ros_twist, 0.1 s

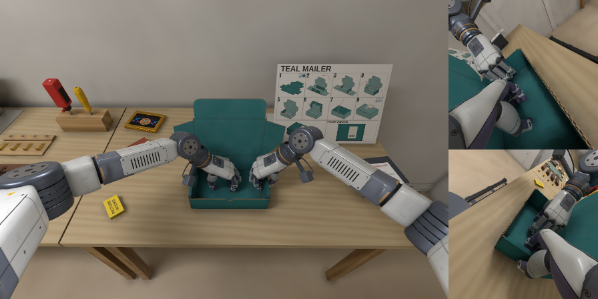R 522 -133 31, 0 -10 -100, 0 100 -10, 4, tips 15 37 124, 21 56 124, 4 57 122, -12 59 120, -27 58 109. L 527 5 17, 1 0 -100, -1 100 0, 39, tips 15 -21 124, 22 -73 125, 4 -77 125, -12 -76 121, -28 -79 109. Base. Head 0 48. Camera 125 -1 651, 67 0 -74, 0 -100 0

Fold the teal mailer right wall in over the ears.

right_twist: {linear: {x: 0.000, y: 0.000, z: 0.000}, angular: {x: 0.00, y: 0.00, z: 0.00}}
right_gripper: {position: 0.004}
right_thumb: {thumb_x: 0.000, thumb_y: -0.062, thumb_z: 0.010}
right_index: {index_x: -0.002, index_y: 0.041, index_z: 0.000}
right_middle: {middle_x: -0.001, middle_y: 0.030, middle_z: 0.000}
right_ring: {ring_x: 0.000, ring_y: 0.022, ring_z: 0.000}
right_little: {little_x: 0.008, little_y: 0.024, little_z: 0.001}
left_twist: {linear: {x: 0.000, y: 0.000, z: 0.000}, angular: {x: 0.00, y: 0.00, z: 0.00}}
left_gripper: {position: 0.053}
left_thumb: {thumb_x: 0.000, thumb_y: 0.000, thumb_z: 0.000}
left_index: {index_x: 0.000, index_y: 0.000, index_z: 0.000}
left_middle: {middle_x: 0.000, middle_y: 0.000, middle_z: 0.000}
left_ring: {ring_x: 0.000, ring_y: 0.000, ring_z: 0.000}
left_little: {little_x: 0.000, little_y: 0.000, little_z: 0.000}
cmd_vel: {linear: {x: 0.000, y: 0.000}, angular: {z: 0.00}}
head: {pan: 0.00, tilt: 0.00}
